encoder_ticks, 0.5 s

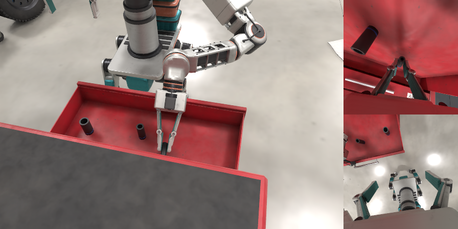R joints 141 14 -95 93 -93 112 -138, 495 -21 1051, 0 0 -100, 0 -100 0, 144. L joints 57 47 -46 108 52 -83 -99, 739 322 765, 72 0 -70, -12 99 -12, 18. Torso joints 167. Camera 1174 497 1527, -58 -19 -79, -25 97 -5
3655,2203,970,3109,995,3328,478,144,2697,2578,1523,3273,2638,1102,924,18,167

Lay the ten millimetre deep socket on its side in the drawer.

3654,2204,970,3109,995,3327,478,144,2696,2570,1484,3253,2592,1146,826,30,167
